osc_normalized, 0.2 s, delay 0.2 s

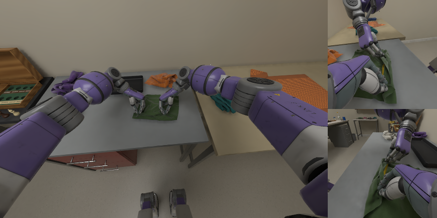R 479 -52 830, -52 0 -86, 21 97 -12, 0, tips 15 51 122, 24 60 125, 6 53 123, -10 43 56. L 495 102 832, -48 0 -88, -12 99 7, 0, tips 15 -38 125, 21 -50 125, 7 -48 126, -10 -43 56. Base. Head -5 55. Camera 142 -6 1341, 57 -5 -82, -9 -100 0

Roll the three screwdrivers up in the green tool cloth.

[0.008, 0.001, -0.013, -0.001, -0.007, -0.007, 1.00, 0.000, 0.000, 0.000, 0.000, 0.000, 0.000, 0.000, 0.000, 0.000, 0.000, 0.000, 0.000, 0.011, 0.006, -0.014, 0.009, -0.026, 0.018, 0.99, 0.000, 0.000, 0.000, 0.000, 0.000, 0.000, 0.000, 0.000, 0.000, 0.000, 0.000, 0.000, 0.000, 0.000, 0.000, 0.000, 0.000]
